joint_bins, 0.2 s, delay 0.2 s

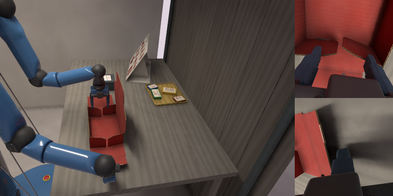R joints 26 11 77 31 -95 -24, 488 -291 23, 13 50 -86, 2 -86 -50, 0. L joints -11 9 98 0 -107 -80, 475 139 86, 0 0 -100, -100 1 0, 78. Torso joints 722. Base. Camera 431 -904 843, 25 79 -56, 97 -25 8

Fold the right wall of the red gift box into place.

128 128 127 128 128 128 0 128 128 128 128 128 128 212 128 128 128 128
